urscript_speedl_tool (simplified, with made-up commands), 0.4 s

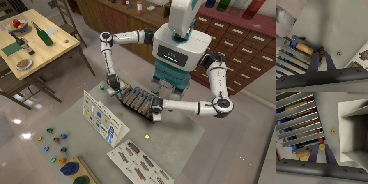R -188 852 448, 0 100 0, -84 0 -54, 26. L 83 853 271, 0 100 0, 5 0 -100, 25. Base. Camera 986, -4 86 51, 100 5 0

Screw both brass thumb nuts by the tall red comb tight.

right: speedl(in_tool([0.000, 0.000, 0.000, 0.00, 0.00, -2.04]), a=5)
right: rq_move(173)
left: speedl(in_tool([0.001, -0.001, 0.000, 0.00, 0.00, -2.04]), a=5)
left: rq_move(175)
set_base([0.000, 0.000, 0.000])
